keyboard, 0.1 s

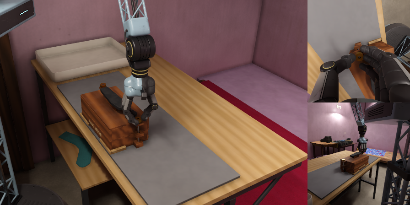R -45 739 1152, -3 100 0, -99 -3 -15, 20, tips 0 -21 175, 30 12 176, 0 23 179, -30 13 176. Camera 891, 1 51 86, 100 -2 0

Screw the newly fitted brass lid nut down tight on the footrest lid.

> x15
